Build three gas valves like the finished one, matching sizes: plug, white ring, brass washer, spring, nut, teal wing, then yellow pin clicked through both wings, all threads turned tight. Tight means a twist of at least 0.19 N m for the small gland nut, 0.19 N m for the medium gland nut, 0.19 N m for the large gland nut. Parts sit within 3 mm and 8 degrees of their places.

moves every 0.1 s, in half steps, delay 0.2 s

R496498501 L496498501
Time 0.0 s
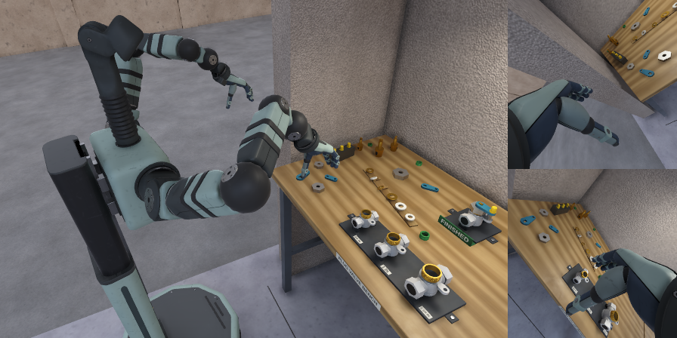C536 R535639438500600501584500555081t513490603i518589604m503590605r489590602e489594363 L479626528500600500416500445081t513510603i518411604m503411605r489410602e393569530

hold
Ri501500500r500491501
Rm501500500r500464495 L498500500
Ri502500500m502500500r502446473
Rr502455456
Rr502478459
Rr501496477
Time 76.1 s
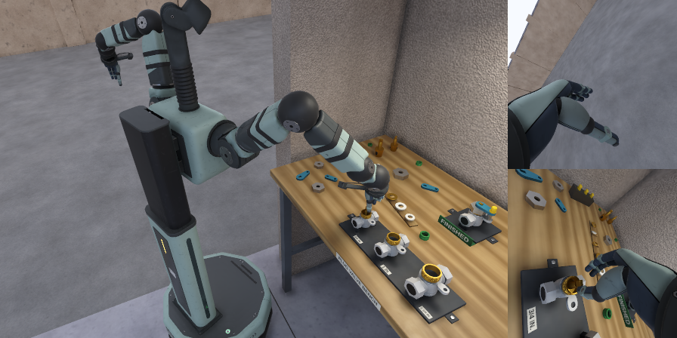C536 R579681442500600500549500587027t512519605i520558606m506559605r492534556e518584415 L337628612498600502542503409081t513510603i518411604m503411605r489410602e404561558

R501498494
R501500494
hold
Rt500500499
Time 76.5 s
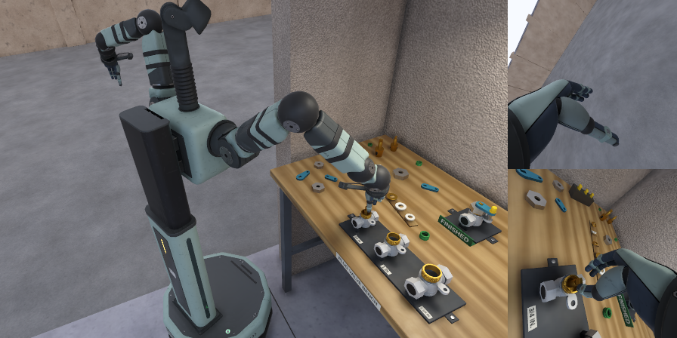C536 R580681441500600500549500587025t514521605i520558606m506559605r492534556e518584415 L337628613498600502542503409081t513510603i518411604m503411605r489410602e404561558

Rt499499500
hold
Rt499499500
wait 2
R489496494
R480496487
R473496486
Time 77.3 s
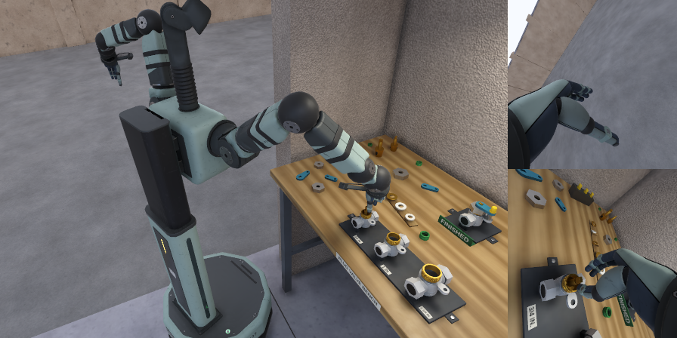C536 R580681441500600500549500587026t513520604i520558606m506559605r492534556e518584415 L337628613498600502542503409081t513510603i518411604m503411605r489410602e404561558

R474498490e490490504
R483498493
R491500495
R495500497
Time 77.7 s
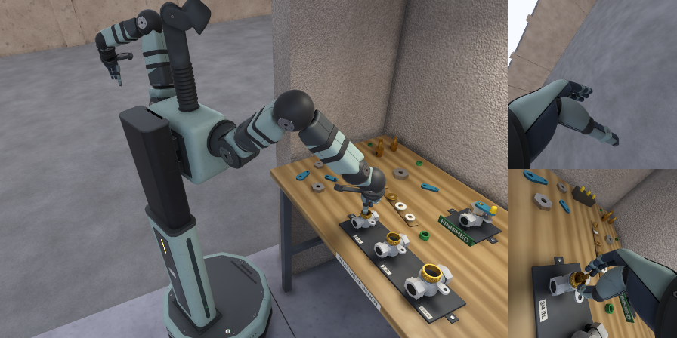C536 R575680438500600500549500587026t513520604i520558606m506559605r492534556e515582415 L337628612498600502542503409081t513510603i518411604m503411605r489410602e404561558

R495500497
hold
R498498498
R497498496
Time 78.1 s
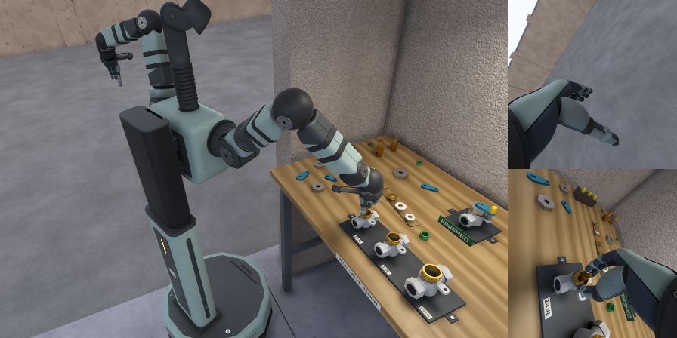C536 R574681438500600500549500587026t513520604i520558606m506559605r492534556e515582415 L337628613498600502542503409081t513510603i518411604m503411605r489410602e404561558

hold
R495500497
R495500497
R495498497
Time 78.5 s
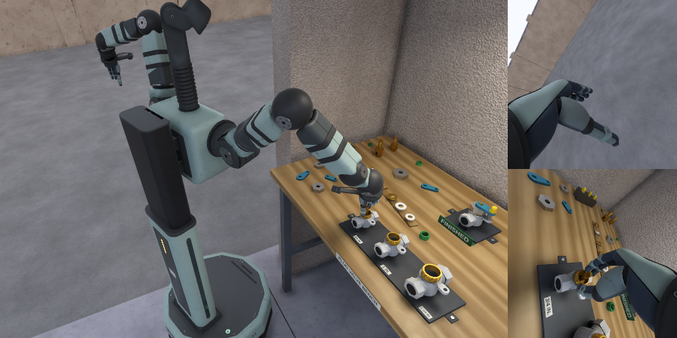C536 R574680437500600500549500587026t513520604i520558606m506560606r492534556e515582414 L337628613498600502542503409081t513510603i518411604m503411605r489410602e404561558

R495498497m500498499
R495500497
Rm499497499
Rm499496499
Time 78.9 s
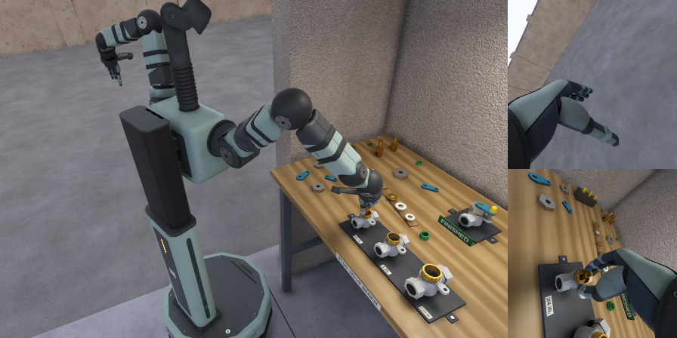C536 R574680437500600500549500587027t513520604i520559606m506561605r492534556e515582414 L337628613498600502542503409081t513510603i518411604m503411605r489410602e404561558

Ri500500499
R501498504
R505498507
R503498508m501497499
R501498504m501500500
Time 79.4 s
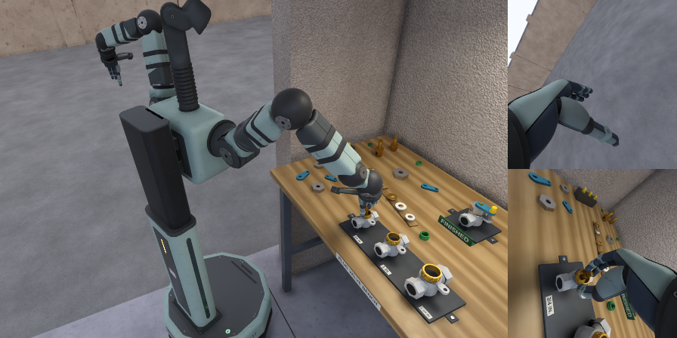C536 R574681438500600500549500587025t513520604i520558605m505558605r492534556e515582414 L337628613498600502542503409081t513510603i518411604m503411605r489410602e404561558

hold
Ri500500501m500502501
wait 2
R500488500
R500480500500496500500
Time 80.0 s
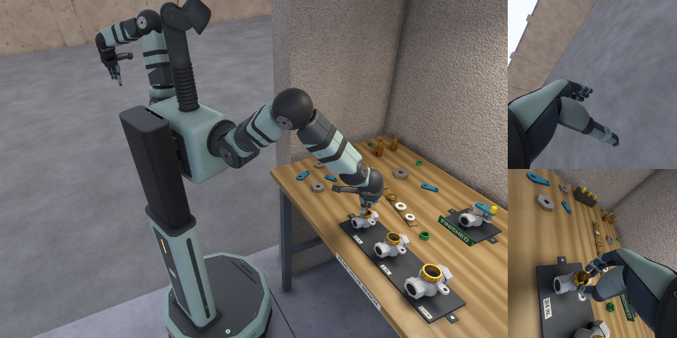C536 R574680438500600500549500587026t513520604i520559606m505558605r492534556e515582415 L337628613498600502542503409081t513510603i518411604m503411605r489410602e404561558

R500482502500484500500
R501492504500472500500
R503498504500466502500
R505498503500464502500
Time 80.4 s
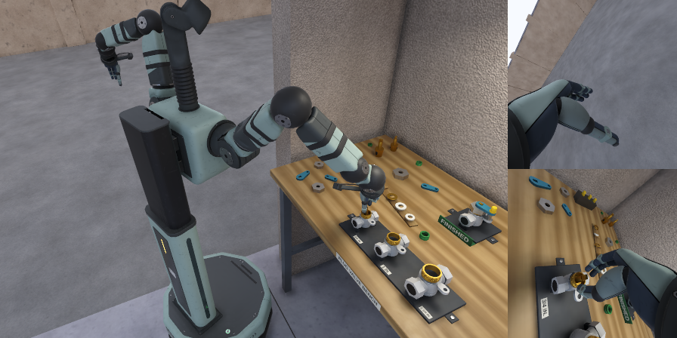C536 R575678438500600500542500591026t513520604i520559606m505558605r492534556e515582415 L337628613498600502542503409081t513510603i518411604m503411605r489410602e404561558

R503498504502464500500
R503498504502464500500
R500498502500466500500
R500498502500466500500
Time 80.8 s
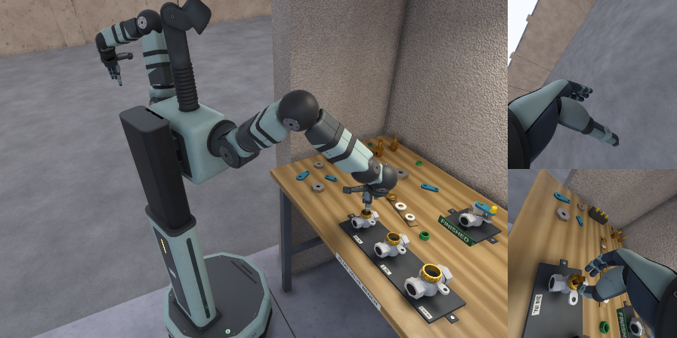C536 R576677439500600501517499599026t513520604i520559606m505558605r492534556e520585416 L337628613498600502542503409081t513510603i518411604m503411605r489410602e404561558

R500498502500466500500
R500498500500464500500
R498498500500464500500
R498498500500466500500
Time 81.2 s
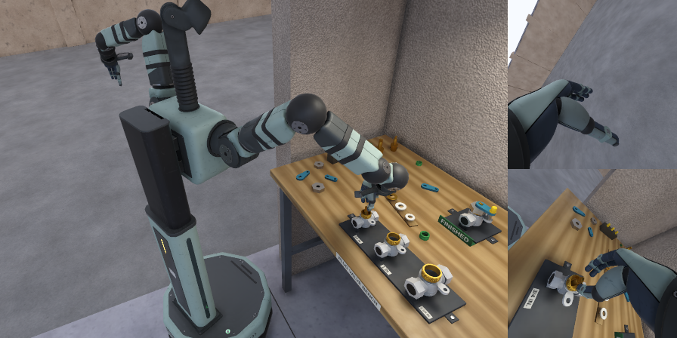C536 R576677439500600500491500600026t513520604i520559606m505558605r492534556e525587418 L337628613498600502542503409081t513510603i518411604m503411605r489410602e404561558

R498498500500468500500
R498498500500470500500
R498498500500482500500
hold
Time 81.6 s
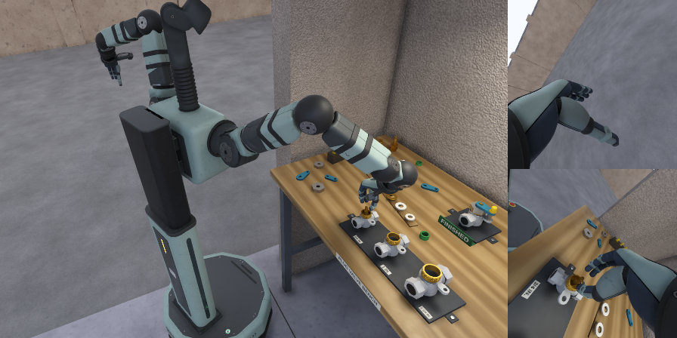C536 R576677440500600500464500593026t513520604i520559606m505558605r492534556e529590421 L337628613498600502542503409081t513510603i518411604m503411605r489410602e404561558

hold
hold
hold
hold
R491500491
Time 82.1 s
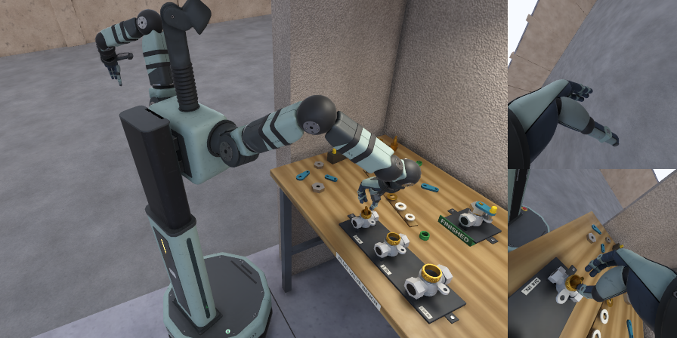C536 R576677440499600500462500592026t513520604i520559606m505558605r492534556e530590421 L337628613498600502542503409081t513510603i518411604m503411605r489410602e404561558

R485502484
R481502481
R481504481
R485508484
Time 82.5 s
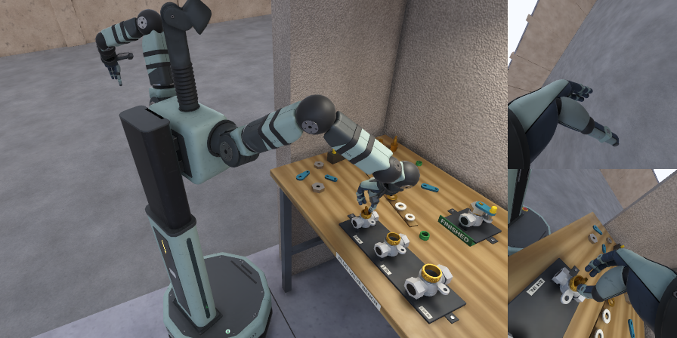C536 R573678436499600500462500593026t513520604i520559606m505558605r492534556e529589421 L337628613498600502542503409081t513510603i518411604m503411605r489410602e404561558

R492516489
R495522495
R498524498
R500516500
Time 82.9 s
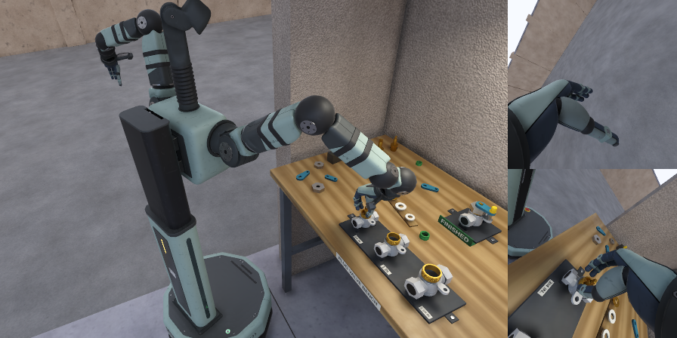C536 R572682435500600500462500593026t513520604i520559606m505558605r492534556e529590420 L337628613498600502542503409081t513510603i518411604m503411605r489410602e404561558

R502506500
hold
R500498498
hold
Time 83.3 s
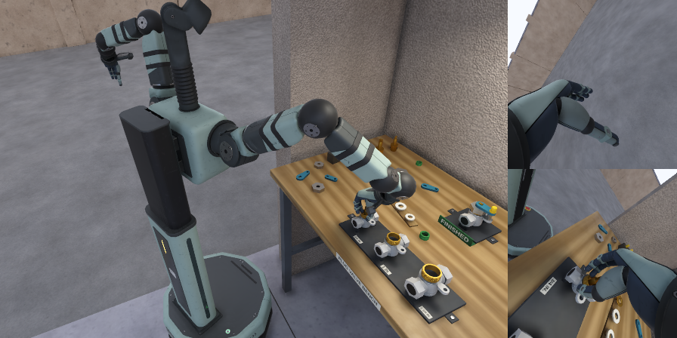C536 R573684435499600500462500593026t513520604i520559606m505558605r492534556e530592420 L337628613498600502542503409081t513510603i518411604m503411605r489410602e404561558

R500498500
hold
R500498500
hold
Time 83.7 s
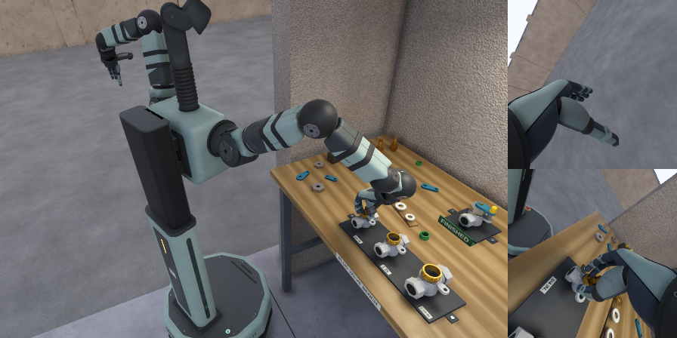C536 R573683434499600500462500593026t513520604i520559606m505558605r492534556e530592420 L337628613498600502542503409081t513510603i518411604m503411605r489410602e404561558

hold
R500498500
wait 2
R500500500
hold
R500498498
R494498499
R490498502
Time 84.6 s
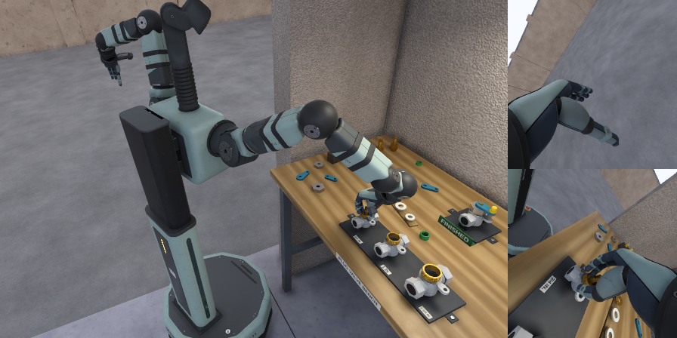C536 R573683434499600500462500592026t513520604i520559606m505559606r492534556e530592420 L337628613498600502542503409081t513510603i518411604m503411605r489410602e404561558

R490498502
hold
hold
hold
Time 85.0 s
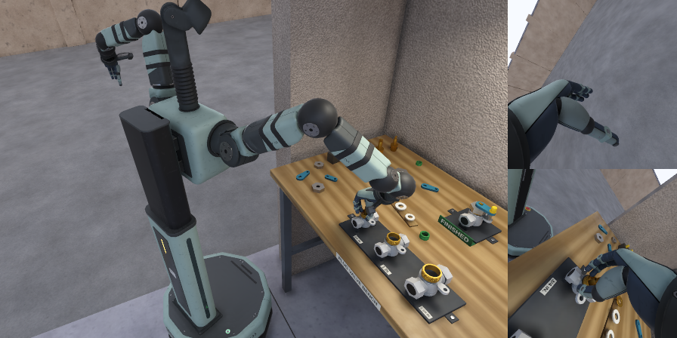C536 R572683435499600500462500593026t513520604i520559606m505559605r492534556e530591420 L337628613498600502542503409081t513510603i518411604m503411605r489410602e404561558

R502498500
R504498499
hold
R502500498
hold
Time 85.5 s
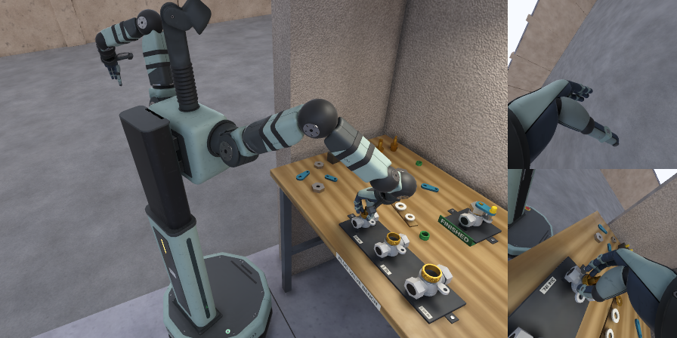C536 R573683434499600500462500593026t513520604i520559606m505559605r492534556e530592420 L337628613498600502542503409081t513510603i518411604m503411605r489410602e404561558

R500498500
R500498500
R502498500
hold
hold
